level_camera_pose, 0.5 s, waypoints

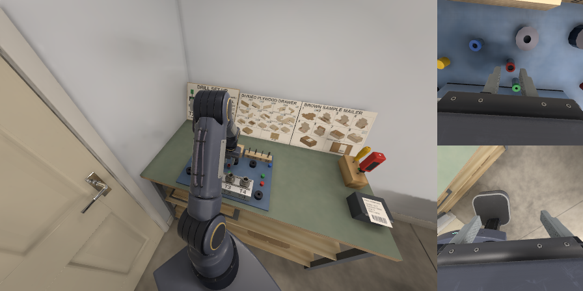R 502 401 -57, 0 100 0, 59 0 -80, 110. L 61 672 536, 0 100 0, 95 0 -32, 34. Base. Head 54 45. Camera 1597, 0 71 71, 100 0 0
R626600236500600500559500420110 L515668384500600500595500468034 B500500500 E500500

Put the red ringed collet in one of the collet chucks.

L515674384500600500595500468000 E499500
